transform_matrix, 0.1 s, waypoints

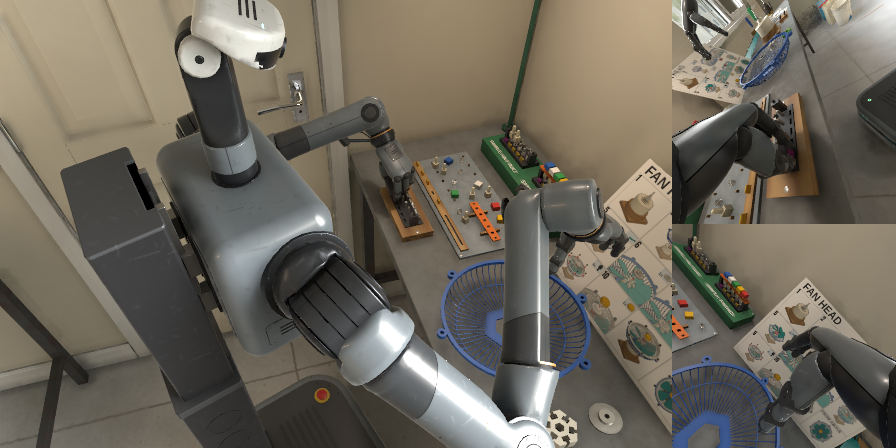R 559 -233 194, 0 0 -100, 100 0 0, 96, tips 17 -13 122, 29 106 123, 6 107 125, -18 107 121. L 490 230 33, 8 -2 -100, -5 100 -2, 1, tips 17 -33 124, 24 -57 125, 6 -44 67, -13 -41 60. Base. Camera -69 -530 897, 31 62 -72, 86 -51 -7
right matrix: 0.000 1.000 -0.001 0.559 1.000 0.000 0.000 -0.233 0.000 -0.001 -1.000 0.194; gripper: 0.096; thumb: 0.017 -0.013 0.122; index: 0.029 0.106 0.123; middle: 0.006 0.107 0.125; ring: -0.018 0.107 0.121
left matrix: -0.996 -0.046 0.077 0.490 -0.048 0.999 -0.017 0.230 -0.076 -0.020 -0.997 0.033; gripper: 0.001; thumb: 0.017 -0.033 0.124; index: 0.024 -0.057 0.125; middle: 0.006 -0.044 0.067; ring: -0.013 -0.041 0.060
base: 0.000 0.000 0.000

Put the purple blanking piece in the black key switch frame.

right matrix: 0.000 1.000 -0.001 0.560 1.000 0.000 0.000 -0.232 0.000 -0.001 -1.000 0.193
left matrix: -0.996 -0.046 0.077 0.490 -0.048 0.999 -0.017 0.230 -0.076 -0.021 -0.997 0.032; gripper: 0.000
